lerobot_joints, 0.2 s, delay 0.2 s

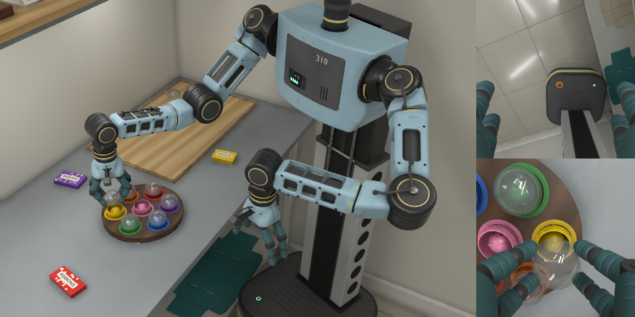R joints 42 4 1 59 2 -100 24, 579 -272 85, 0 0 -100, 89 -46 0, 32, tips 18 -24 131, 19 25 131, -19 25 131, -19 -24 131. L joints 56 45 -72 114 -114 93 -26, 411 151 135, 0 0 -100, 0 -100 0, 112, tips 19 66 131, 19 -66 131, -19 -66 131, -19 66 131. Torso joints 775. Base. Camera 1042 808 1051, -52 -61 -59, -77 64 2
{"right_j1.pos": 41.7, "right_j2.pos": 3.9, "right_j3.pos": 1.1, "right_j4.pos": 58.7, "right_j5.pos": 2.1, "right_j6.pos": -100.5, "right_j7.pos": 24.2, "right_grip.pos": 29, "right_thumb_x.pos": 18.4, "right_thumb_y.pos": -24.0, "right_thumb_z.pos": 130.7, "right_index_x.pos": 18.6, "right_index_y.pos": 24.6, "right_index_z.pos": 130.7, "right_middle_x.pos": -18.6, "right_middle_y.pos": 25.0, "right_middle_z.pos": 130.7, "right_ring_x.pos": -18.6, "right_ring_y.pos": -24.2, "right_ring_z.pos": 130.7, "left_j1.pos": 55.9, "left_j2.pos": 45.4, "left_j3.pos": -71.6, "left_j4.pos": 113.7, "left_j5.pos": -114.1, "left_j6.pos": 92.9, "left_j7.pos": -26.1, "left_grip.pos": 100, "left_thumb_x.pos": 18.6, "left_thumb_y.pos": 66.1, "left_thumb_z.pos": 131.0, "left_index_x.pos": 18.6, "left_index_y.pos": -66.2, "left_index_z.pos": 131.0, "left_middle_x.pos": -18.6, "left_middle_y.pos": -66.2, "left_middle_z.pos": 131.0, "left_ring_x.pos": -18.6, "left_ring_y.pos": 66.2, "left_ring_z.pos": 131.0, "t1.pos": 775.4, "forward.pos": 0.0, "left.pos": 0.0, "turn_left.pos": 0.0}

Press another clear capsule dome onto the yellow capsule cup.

{"right_j1.pos": 41.1, "right_j2.pos": 3.6, "right_j3.pos": 1.2, "right_j4.pos": 57.5, "right_j5.pos": 2.0, "right_j6.pos": -98.6, "right_j7.pos": 24.7, "right_grip.pos": 15, "right_thumb_x.pos": 18.4, "right_thumb_y.pos": -12.5, "right_thumb_z.pos": 127.2, "right_index_x.pos": 19.6, "right_index_y.pos": 6.6, "right_index_z.pos": 124.2, "right_middle_x.pos": -17.6, "right_middle_y.pos": 7.0, "right_middle_z.pos": 125.2, "right_ring_x.pos": -17.6, "right_ring_y.pos": -6.7, "right_ring_z.pos": 124.2, "left_j1.pos": 56.0, "left_j2.pos": 45.4, "left_j3.pos": -71.6, "left_j4.pos": 113.7, "left_j5.pos": -114.1, "left_j6.pos": 92.9, "left_j7.pos": -26.2, "left_grip.pos": 100, "left_thumb_x.pos": 18.6, "left_thumb_y.pos": 66.1, "left_thumb_z.pos": 131.0, "left_index_x.pos": 18.6, "left_index_y.pos": -66.2, "left_index_z.pos": 131.0, "left_middle_x.pos": -18.6, "left_middle_y.pos": -66.2, "left_middle_z.pos": 131.0, "left_ring_x.pos": -18.6, "left_ring_y.pos": 66.2, "left_ring_z.pos": 131.0, "t1.pos": 775.3, "forward.pos": 0.1, "left.pos": 0.0, "turn_left.pos": 0.0}
